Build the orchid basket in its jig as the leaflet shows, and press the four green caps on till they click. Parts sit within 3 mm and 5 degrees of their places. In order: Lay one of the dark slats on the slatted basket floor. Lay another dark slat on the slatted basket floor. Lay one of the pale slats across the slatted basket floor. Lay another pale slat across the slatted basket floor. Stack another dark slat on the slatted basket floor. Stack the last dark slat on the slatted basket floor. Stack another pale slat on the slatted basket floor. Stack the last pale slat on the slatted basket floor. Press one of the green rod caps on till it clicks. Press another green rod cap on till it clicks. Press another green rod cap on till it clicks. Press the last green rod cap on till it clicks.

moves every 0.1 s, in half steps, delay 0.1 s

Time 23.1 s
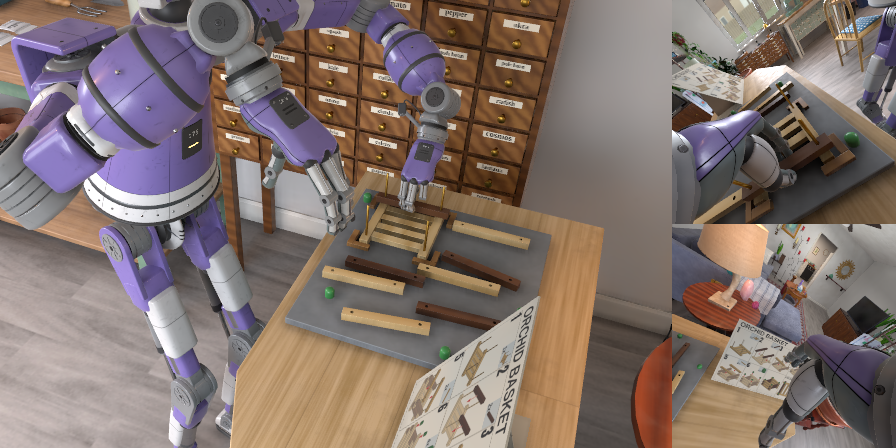C539 R495622415500600500581500442096t515488623i521606624m504606625r487607622e415615411 L546718543500600498536502593018t516471624i524438626m507438626r489456555e518640618

L500480500i500493500m500493500r500502505
L501470496t500503500r501503506
L505458476r501502507
L510450453r500501505
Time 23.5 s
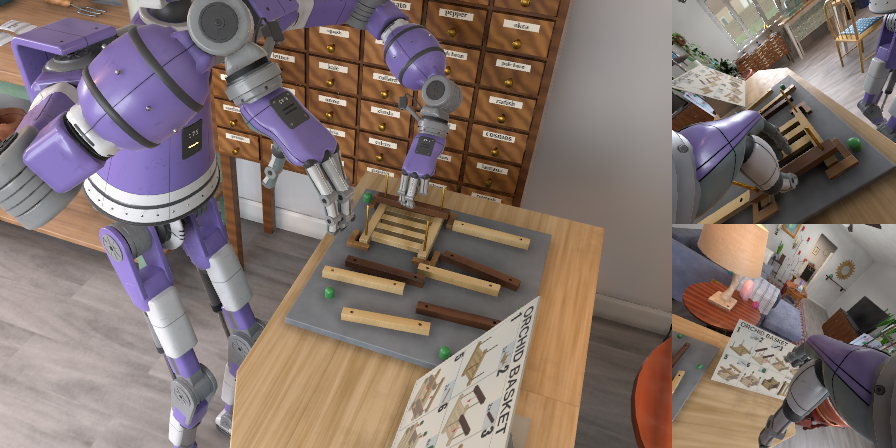C539 R495622415500600500581500442096t515488623i521606624m504606625r487607622e415615411 L546712540500600498536502593029t515476625i524431626m507431626r490459562e518638618

L515446429500498500500r500500504
L517446412
L518450404502498500500
L519460400502496500500r500500501
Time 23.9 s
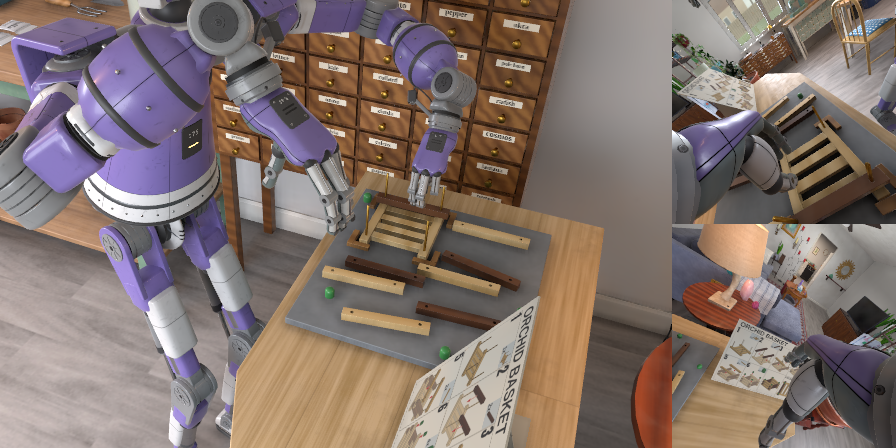C539 R495622415500600500581500442096t515488623i521606624m504606625r487607622e415615411 L550700523500600499535501594029t515476625i524431626m507431626r490459565e525642608

L520484395e540520413
L519508393500498500500
L521524393500498498500
L520534395500496498500
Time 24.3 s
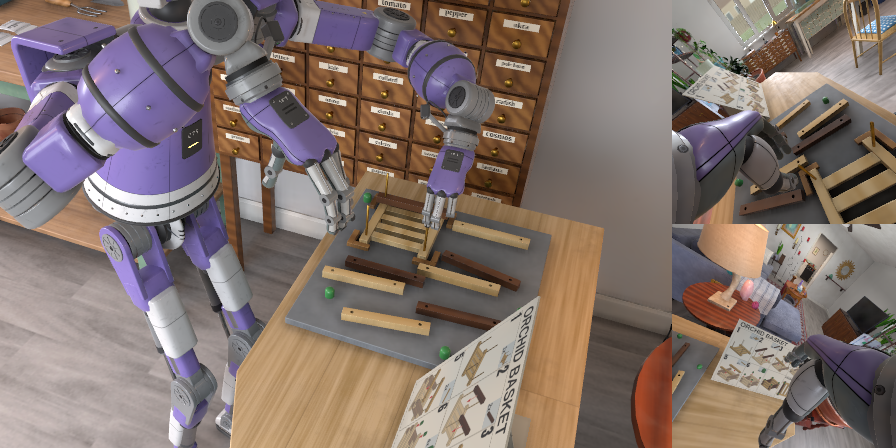C539 R495622415500600500581500442096t515488623i521606624m504606625r487607622e415615411 L554700500499600500533501594029t515476625i524431626m507431626r490460566e533648588

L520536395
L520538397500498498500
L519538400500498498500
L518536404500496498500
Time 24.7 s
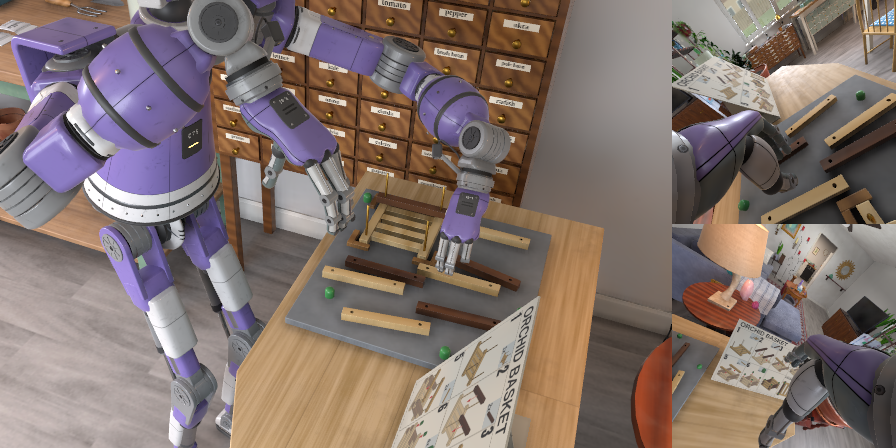C539 R495622415500600500581500442096t515488623i521606624m504606625r487607622e415615411 L559708478499600500532500595029t515476625i524431626m507431626r490460566e534653563

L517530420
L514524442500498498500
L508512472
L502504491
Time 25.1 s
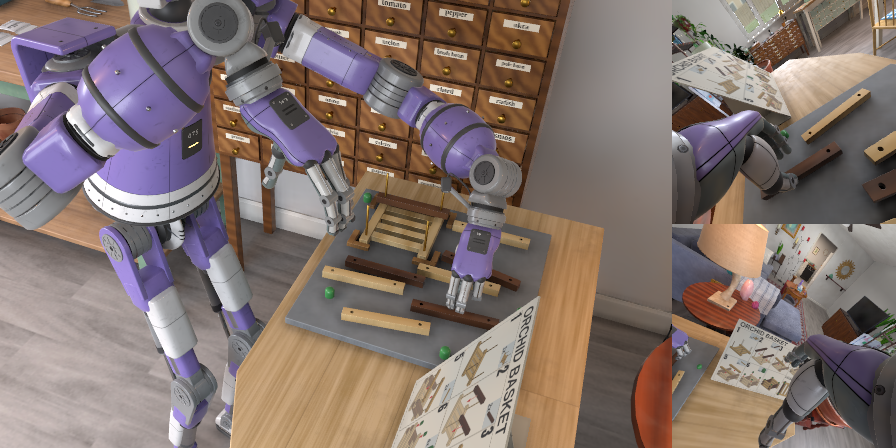C539 R495622415500600500581500442096t515488623i521606624m504606625r487607622e415615411 L561713465499600500530500595029t515476625i524431626m507431626r490460566e531654546

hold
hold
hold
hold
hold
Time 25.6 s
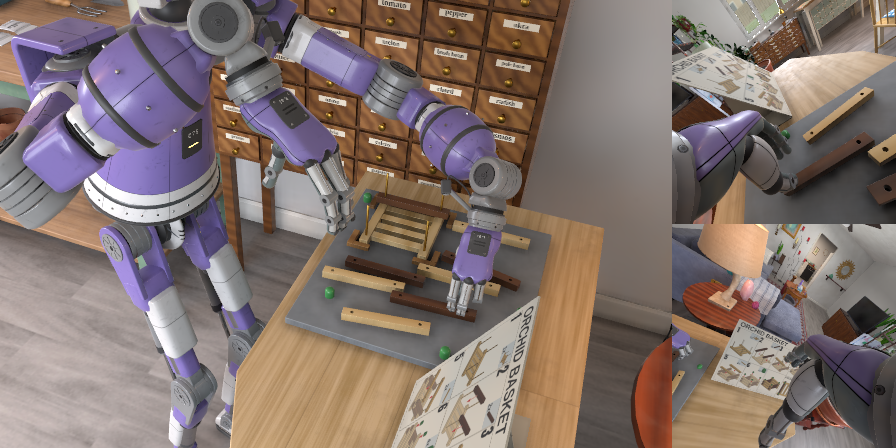C539 R495622415500600500581500442096t515488623i521606624m504606625r487607622e415615411 L561713465500600500530500595029t515476625i524431626m507431626r490460566e531654547

hold
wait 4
L478500513
L455500526e514504562
L446502534
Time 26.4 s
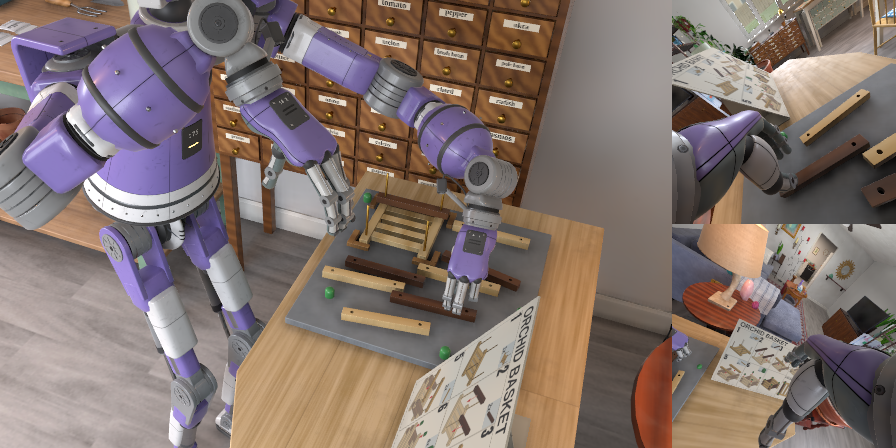C539 R495622415500600500581500442096t515488623i521606624m504606625r487607622e415615411 L557713467500600500530500595029t515476625i524431626m507431626r490460566e533655554

L452500531
L471500519
L491500504
hold
